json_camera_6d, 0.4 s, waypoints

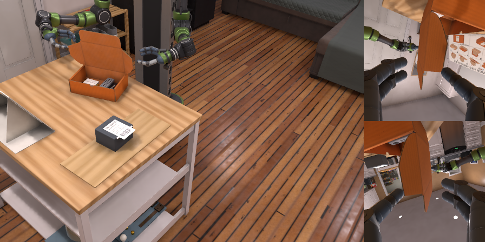R -583 -408 1814, 89 42 -18, 44 -67 60, 60, tips 0 -42 146, 12 35 147, -12 35 147. L -200 -318 1740, -98 -2 18, -13 74 -66, 54, tips 0 36 146, 12 -35 147, -12 -35 147. Base. Camera 1051, 6 -78 -63
{"right": {"position": [-0.583, -0.408, 1.814], "rotation": [-0.136, 0.611, 0.780, 0.437, -0.669, 0.601], "gripper": 0.060, "thumb": [0.000, -0.042, 0.146], "index": [0.012, 0.035, 0.147], "middle": [-0.012, 0.035, 0.147]}, "left": {"position": [-0.200, -0.318, 1.740], "rotation": [0.125, 0.671, 0.730, -0.135, 0.741, -0.658], "gripper": 0.054, "thumb": [0.000, 0.036, 0.146], "index": [0.012, -0.035, 0.147], "middle": [-0.012, -0.035, 0.147]}, "base": [0.000, 0.000, 0.000]}

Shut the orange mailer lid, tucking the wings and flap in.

{"right": {"position": [-0.591, -0.400, 1.809], "rotation": [-0.137, 0.612, 0.779, 0.437, -0.669, 0.602], "gripper": 0.054, "thumb": [0.000, -0.043, 0.146], "index": [0.012, 0.027, 0.147], "middle": [-0.012, 0.027, 0.147]}, "left": {"position": [-0.202, -0.310, 1.737], "rotation": [0.125, 0.672, 0.730, -0.134, 0.740, -0.659], "gripper": 0.039, "thumb": [0.000, 0.028, 0.146], "index": [0.012, -0.026, 0.147], "middle": [-0.012, -0.027, 0.147]}, "base": [0.000, 0.000, 0.000]}
